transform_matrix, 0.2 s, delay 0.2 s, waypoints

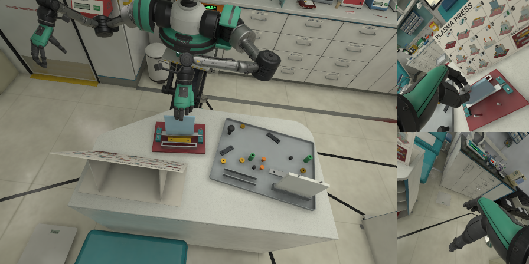R 399 -521 221, -1 0 -100, 98 -20 -1, 96, tips 15 -12 123, 21 106 124, 4 106 125, -13 107 122, -28 104 102. L 502 112 187, 0 0 -100, -97 -24 0, 16, tips 15 -30 125, 24 -61 125, 6 -60 125, -10 -43 56, -22 -42 51. Base. Camera 1013 278 868, -55 -8 -83, -26 96 8
right matrix: 0.197 0.980 -0.011 0.399 0.980 -0.197 -0.003 -0.521 -0.005 -0.010 -1.000 0.221; gripper: 0.096; thumb: 0.015 -0.012 0.123; index: 0.021 0.106 0.124; middle: 0.004 0.106 0.125; ring: -0.013 0.107 0.122; little: -0.028 0.104 0.102
left matrix: 0.239 -0.971 -0.001 0.502 -0.971 -0.239 0.003 0.112 -0.003 0.000 -1.000 0.187; gripper: 0.016; thumb: 0.015 -0.030 0.125; index: 0.024 -0.061 0.125; middle: 0.006 -0.060 0.125; ring: -0.010 -0.043 0.056; little: -0.022 -0.042 0.051
base: 0.000 0.000 0.000

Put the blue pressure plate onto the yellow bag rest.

right matrix: 0.191 0.981 -0.014 0.399 0.982 -0.191 -0.006 -0.521 -0.009 -0.013 -1.000 0.222
left matrix: 0.249 -0.968 0.001 0.503 -0.968 -0.249 0.000 0.109 0.000 -0.001 -1.000 0.183; gripper: 0.001; thumb: 0.015 -0.041 0.121; index: 0.023 -0.057 0.124; middle: 0.006 -0.053 0.122; little: -0.022 -0.041 0.051
base: 0.000 -0.001 0.000
